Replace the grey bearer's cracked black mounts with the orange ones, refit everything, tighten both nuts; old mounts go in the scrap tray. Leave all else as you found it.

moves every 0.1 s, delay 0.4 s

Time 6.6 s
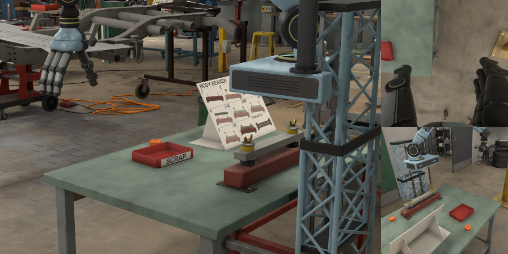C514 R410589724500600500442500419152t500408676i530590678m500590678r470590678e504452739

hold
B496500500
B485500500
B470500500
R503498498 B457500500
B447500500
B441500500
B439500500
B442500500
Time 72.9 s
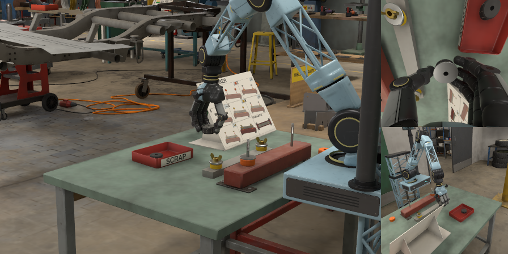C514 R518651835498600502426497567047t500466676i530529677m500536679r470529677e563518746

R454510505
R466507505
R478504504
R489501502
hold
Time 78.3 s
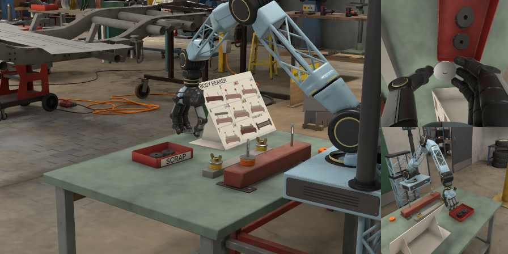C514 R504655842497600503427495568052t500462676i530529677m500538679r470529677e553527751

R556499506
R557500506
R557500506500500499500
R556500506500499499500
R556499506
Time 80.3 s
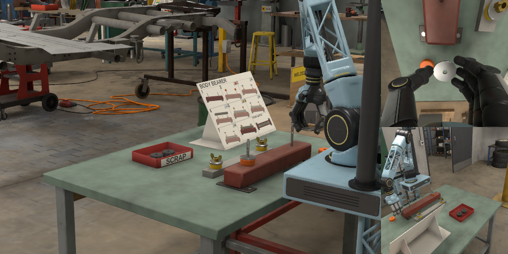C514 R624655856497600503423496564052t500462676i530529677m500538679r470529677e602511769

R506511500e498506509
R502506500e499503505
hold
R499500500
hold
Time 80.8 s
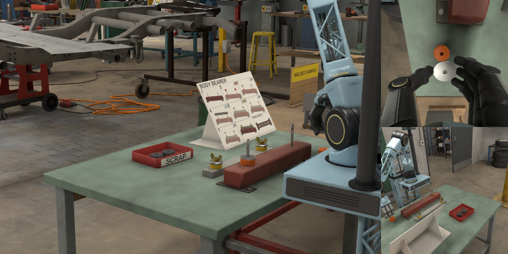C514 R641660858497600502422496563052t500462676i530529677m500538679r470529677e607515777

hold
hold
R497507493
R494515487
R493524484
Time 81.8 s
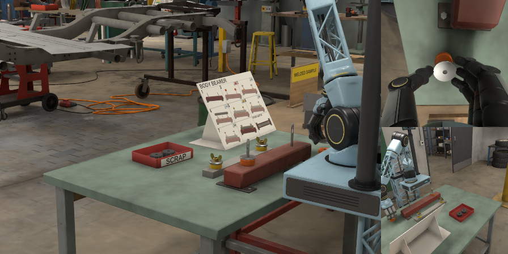C514 R639669853497600502422496563052t500462676i530529677m500538679r470529677e606516778

Ri500501500r500501500
Rt500499500i500502500m500501500r500502500
Rt500499500
Rt500496500i500504500m500503500r500504500
Rt500492499i500509500m500506499r500509500
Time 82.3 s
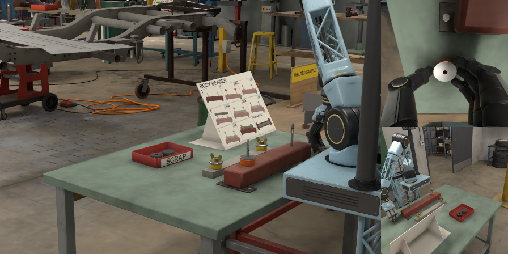C514 R638675851497600503422496563054t500461676i530529677m500539679r470529677e604519782

Rt500494500i500510501r500510501
Rt500497500i500508501m500502500r500508501
Ri500505501m500499500r500505501
Rm500498500
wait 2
R499504500e497504504
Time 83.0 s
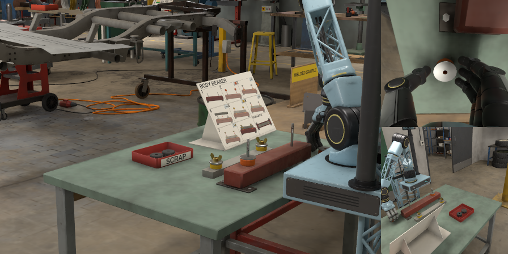C514 R638675851497600503422496563067t500455676i530540678m500545678r470540678e604519782

R499508501t500502500i500498500m500498500r500498500e495506506
R500507501t500505500i500494500m500495500r500494500e496506506
Rt500509500i500491500m500491500r500491500e499503503
Rt500511500i500489500m500489500r500489500
Rt500512500i500488500m500488500r500488500
Rt500507500i500494500m500501500r500494500
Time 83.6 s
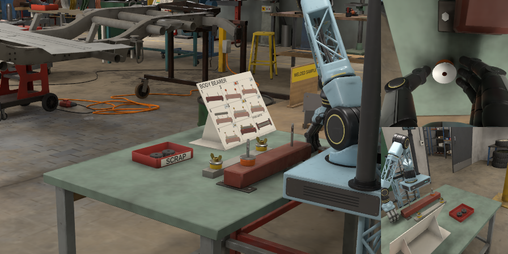C514 R638677852497600502422496563064t500456676i530541678m500543678r470541678e603520783

Rt500501499i500499499m500498499r500499499
Rt500503498i500500499m500495498r500500499
Rt500505498i500499499m500492498r500499499
R500500500t500507498i500498499r500498499
hold
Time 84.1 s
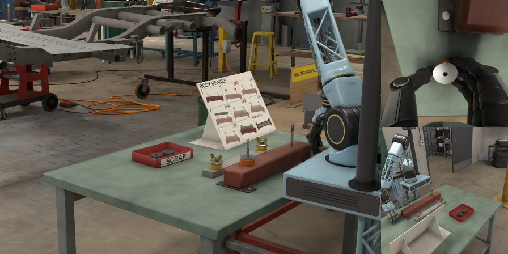C514 R638677851497600502422496563049t500465677i530528678m500537679r470528678e603520784

hold
R500494500t500506499i500499500r500499500
R499486499
R495473497
R490462494
R483458490
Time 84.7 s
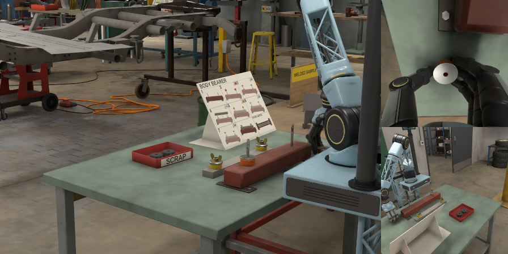C514 R638677852497600502422496563048t500465675i530527677m500536678r470527677e603521784

R475460486e492480460
R469464483e492481459
R466467481e496482459
R466470480e500483460
R466472481e503486462
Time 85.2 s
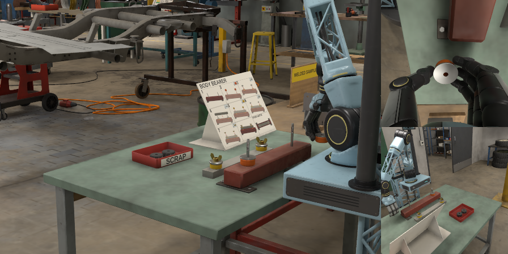C514 R633660848497600503423496563048t500465676i530526677m500536678r470526677e602513771

R469475482
R474478485
R478482488
R482486491
R487490493
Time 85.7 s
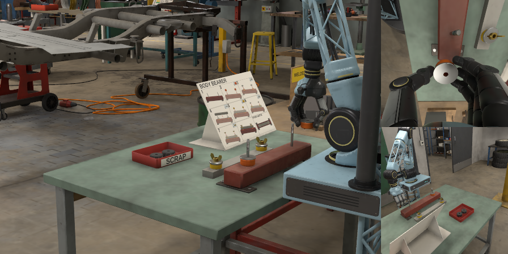C514 R616644838497600503423496563048t500466676i530526677m500536678r470526677e601503749

R492493495
R496496497
R498498499
hold
hold
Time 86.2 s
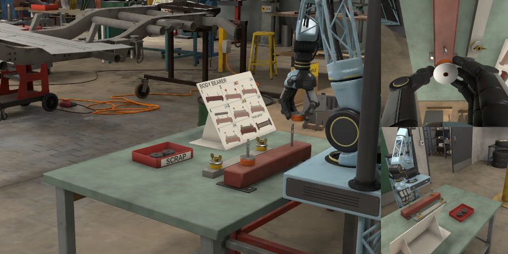C514 R606636833498600503423496563048t500466676i530526677m500536678r470526677e606499738

hold
R496499494
R492500488
R489500484
R489500485
R493501490
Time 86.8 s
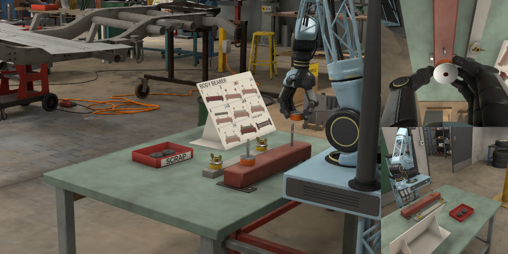C514 R605636832497600503422496563048t500466676i530526677m500536678r470526677e606499737

R497503495
R499505499
R500506500
R500506500
R500506500
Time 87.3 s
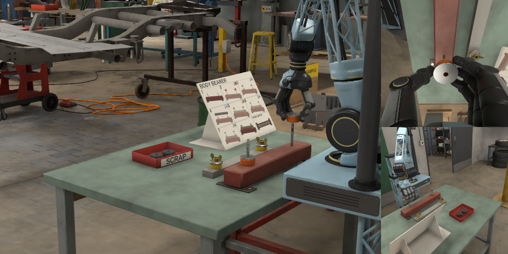C514 R601636825497600503422496563048t500466676i530526677m500536678r470526677e610497732

R500504500
hold
hold
R500506500
R500514500
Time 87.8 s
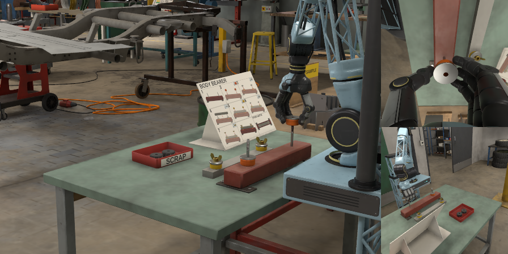C514 R600639825497600503423496563048t500466676i530526677m500536678r470526677e608498733

R500520500
R500522500m500491499
R501528500
R501535500t500504499m500493499
R500531500t500501500m500498499e482511522
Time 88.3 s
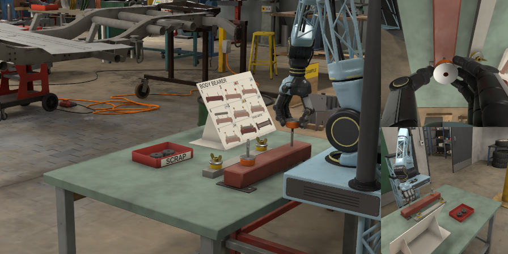C514 R600643825497600503422496563048t500466676i530526677m500536678r470526677e606498736

R500521500t500499500m500500499e487508515
R500510499i500501500m500501500r500501500
Rt500499500i500502500m500501500r500502500
R500500500t500499500m500501500
Rt500497500i500504500m500503500r500504500
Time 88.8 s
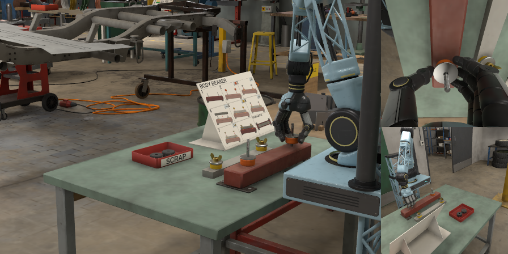C514 R600658825497600502422497563048t500465676i530526677m500537679r470526677e597503746

Rt500493500i500509501m500506500r500509501
Rt500490500i500514501m500509500r500514501
Rt500492500i500512501m500506500r500512501
Ri500508500m500502499r500508500
Ri500504500m500499500r500504500
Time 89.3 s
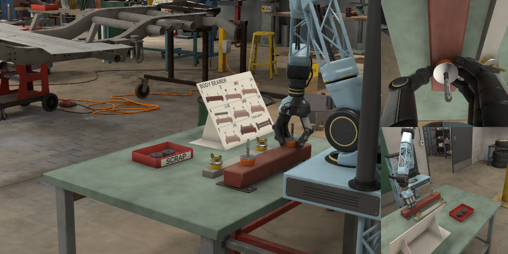C514 R601661825497600503422496563052t500464676i530528677m500539678r470528677e595504748

Rm500498500
Rm500498500
R500491500
R500477500
R497471499t500501500i500499500r500499500
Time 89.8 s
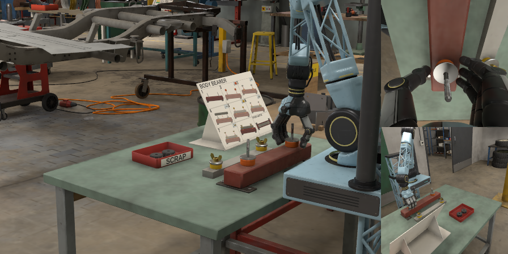C514 R600661825497600503422496563067t500455676i530543678m500545678r470543678e595504748

R491475499t500504500i500498500m500498500r500498500
R481486498t500501500i500499500r500499500
R469498496t500503500i500499500r500499500
R459507494t500499500
R454512494
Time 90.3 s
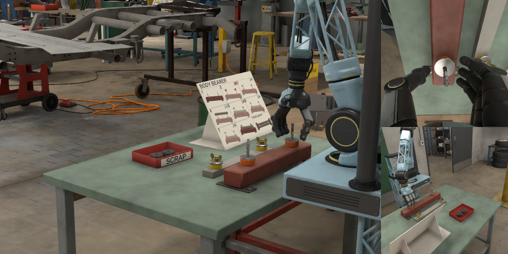C514 R600652825497600503423496563066t500455676i530543678m500544678r470543678e599501742

R453514494t500499500
R452514494
R452514494e472510502
R453514494e471511501
R456514494
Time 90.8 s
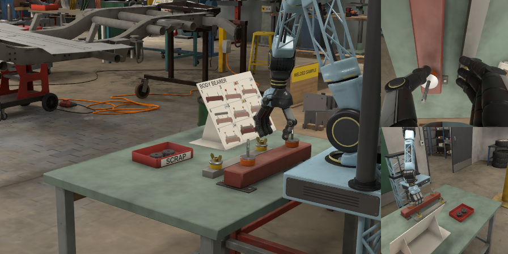C514 R581653822498600503422497563063t500456676i530542678m500542678r470542678e594502739

R461514494
R471513496
R483513498
R493510499
hold
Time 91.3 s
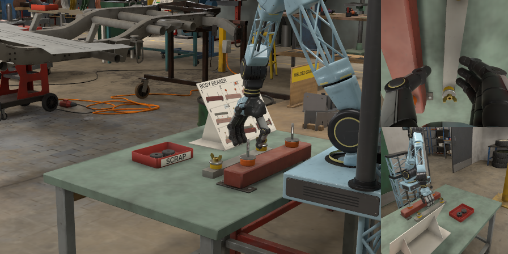C514 R556661819498600503422497563063t500456676i530542678m500542678r470542678e579507740

hold
R501500500
hold
hold
R500502500
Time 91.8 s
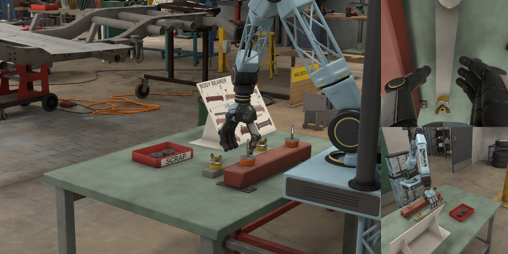C514 R550665818497600503422496563063t500456676i530542678m500542678r470542678e573511741

R500513500
R500525501
R500528501
R500522500
R501512499
hold
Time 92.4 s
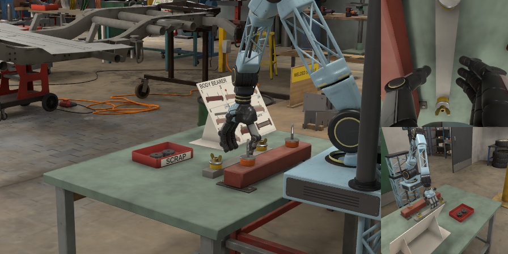C514 R550667818497600503422496563063t500456676i530542678m500542678r470542678e572511743

R500500500
Rt500502500i500498500m500498500r500498500
Rt500505500i500495500m500495500r500495500
Rt500508500i500492500m500491500r500492500
R500500500t500511500i500489500m500489500r500489500
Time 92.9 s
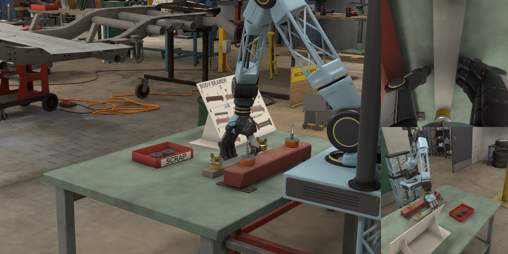C514 R550677818497600503422496563063t500456676i530542678m500542678r470542678e568516749

Rt500502500i500499500m500499500r500499500
Rt500509498i500496499m500496499r500496499
Rt500516495i500492498m500493498r500492498
Rt500523493i500488497m500488497r500488497
Rt500520493i500488497r500488497
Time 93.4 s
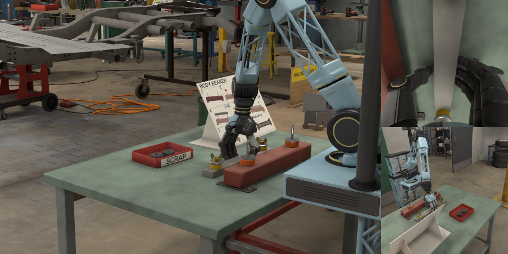C514 R550677818497600503422496563050t500462676i530535678m500535678r470535678e568516749

Rt500522493i500486497m500486497r500486497
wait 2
R501494500
R501487500
R500480501
R500475500e508490485
R501462499e515486478
R503452497e522482474
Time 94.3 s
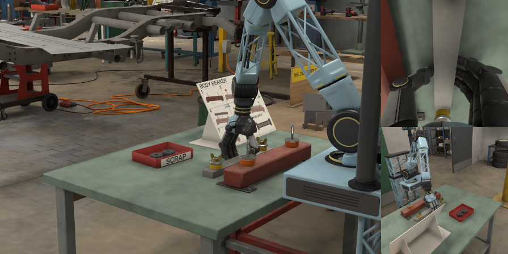C514 R550677818497600503422496563044t500466675i530533678m500533678r470533678e569515748

R507446494e532479472
R512448489
R519452483
R526457478
R530467475
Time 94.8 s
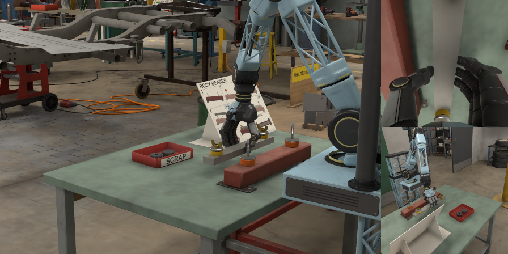C514 R550662818497600503422496563044t500466675i530533678m500533678r470533678e576509739

R532476473
R532482472
R531484473
R526489478
R516497486
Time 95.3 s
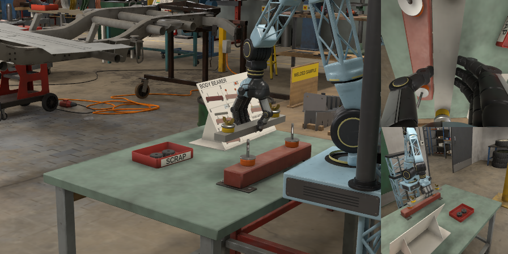C514 R561640809496600503423495563044t500466675i530533678m500533678r470533678e602497725

R507502494
R502502498
hold
hold
hold
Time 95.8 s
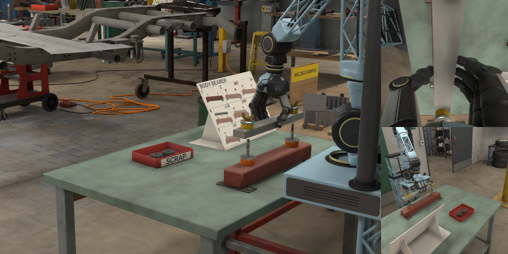C514 R576634797496600503423495563044t500466675i530533678m500533678r470533678e628494718

hold
hold
R500499500
R500502501
R500504501
R500504500
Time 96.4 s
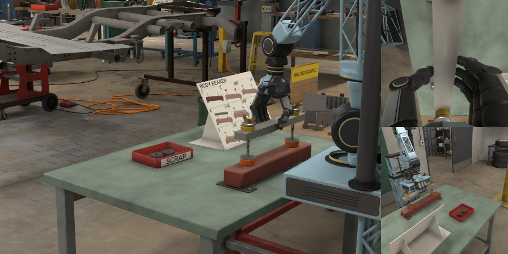C514 R576636796497600503423496563044t500466675i530533678m500533678r470533678e627494719

R500504500
R500504500
hold
hold
hold
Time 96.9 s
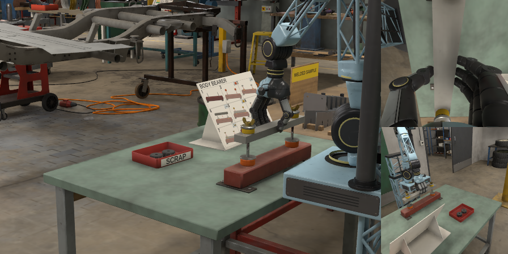C514 R576639797497600503422496563044t500466675i530533678m500533678r470533678e624494719

hold
R500505499
R501513499
R500518500
R500517500
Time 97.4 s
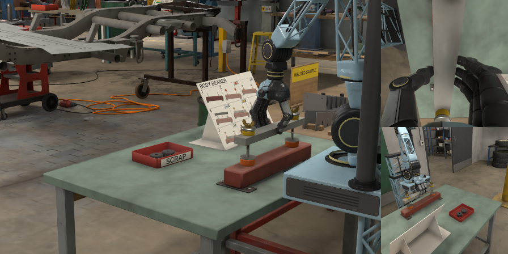C514 R576640797497600503423496563044t500466675i530533678m500533678r470533678e622494720

R501514500
R501514500t500517496i500490498m500490498r500490498
R500511500t500506498i500497499m500497499r500497499
R500508500t500499500i500501500m500501500r500501500
R500502500
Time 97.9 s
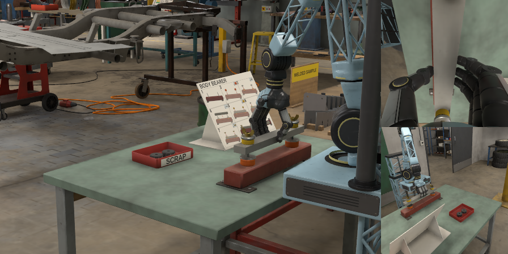C514 R576649796497600503422496563044t500466675i530533678m500533678r470533678e613495722

R501501499i500501500m500501500r500501500
Rt500499500i500501500m500501500r500501500
Rt500497500i500503500m500503500r500503500
R500500500t500493500i500507500m500507500r500507500
hold
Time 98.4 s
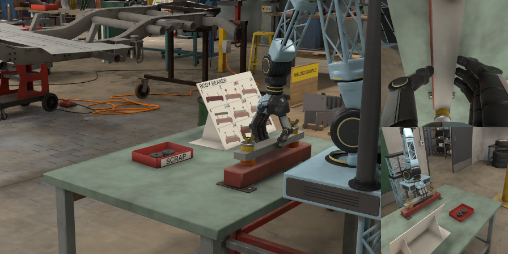C514 R576653797497600503422496563048t500464676i530535678m500535678r470535678e606496725

Ri500504500m500504500r500504500
R500498500m500501500r500501500
R500488500
R499477499t500501500i500498500m500498500r500498500
R496467494t500503500
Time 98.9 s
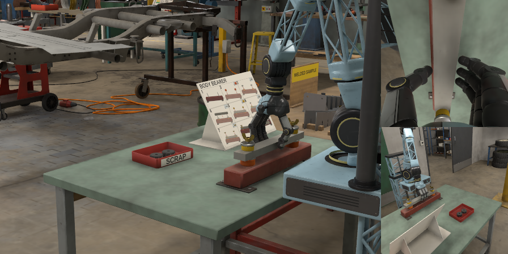C514 R576654796497600503422496563059t500458675i530541678m500541678r470541678e606497725

R491465488t500501500i500499500m500499500r500499500
R482469478t500503500i500498500m500498500r500498500
R474475469t500500501i500499500m500499500r500499500
R468483463i500499500
R467489461t500499500i500501500
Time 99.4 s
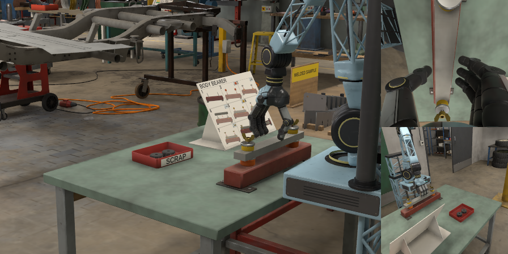C514 R575643795497600503423496563058t500458675i530540678m500540678r470540678e617495721

R469493462
R473495466
R479496474
R486497483
R493499492
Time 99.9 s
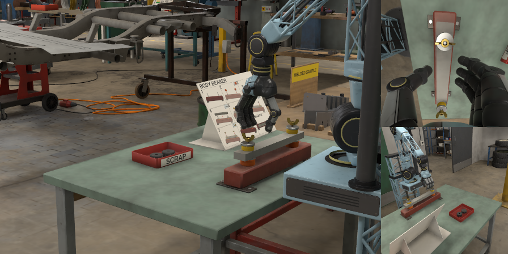C514 R560633777497600504423496563057t500459676i530539678m500539678r470539678e634494716

R498500498
hold
hold
hold
R498501508
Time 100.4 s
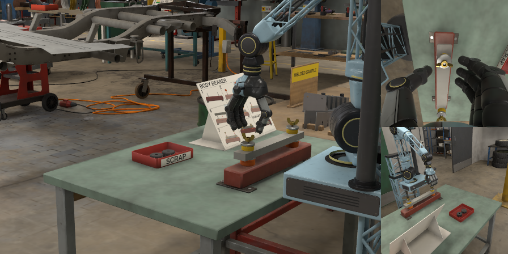C514 R553631767497600503423496563057t500458676i530540678m500539678r470539678e634494716

R496503516
R495506521
R495508520
R496513515
R498516505
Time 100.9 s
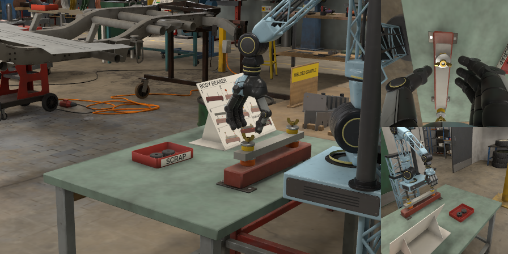C514 R552631769497600503423496563057t500458676i530540678m500539678r470539678e633494716

R499512486
R496504472
R482499475
R468500489
R466501511
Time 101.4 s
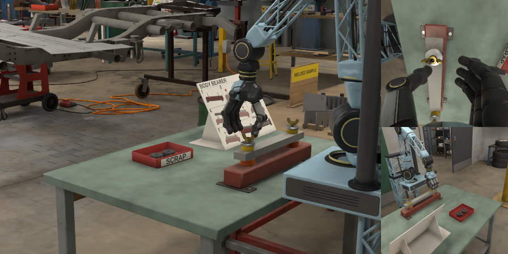C514 R550638776497600502423496563057t500458676i530540678m500539678r470539678e620494717

R478500528
R501500534t500503500
R521500529
R534500510t500504500
R535500490
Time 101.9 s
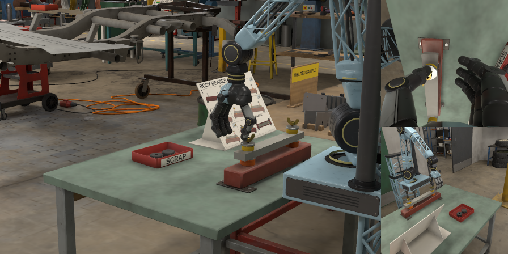C514 R539638771497600503422496563060t500456676i530540678m500539678r470539678e614495717

R521500472
R502501465t500497501
R480501473t500496501
R467501488t500495501
R467501511m500501500
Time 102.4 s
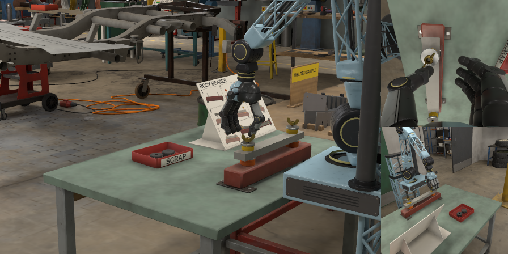C514 R550638777496600503423496563053t500463675i530540678m500539678r470539678e617494718

R479500529
R502500534t500502499
R522500529t500503499
R534500509t500503499
R535500489t500501500
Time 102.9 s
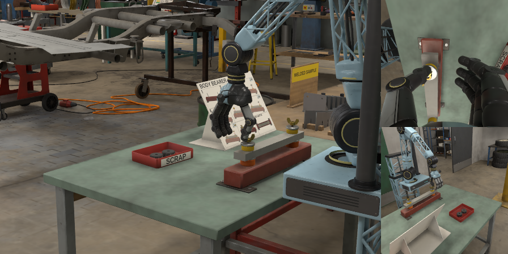C514 R539639771497600503422496563061t500455677i530540678m500539678r470539678e614495717

R520500471t500499500
R501501464
R479501473t500497500
R467501490t500497500
R468501513
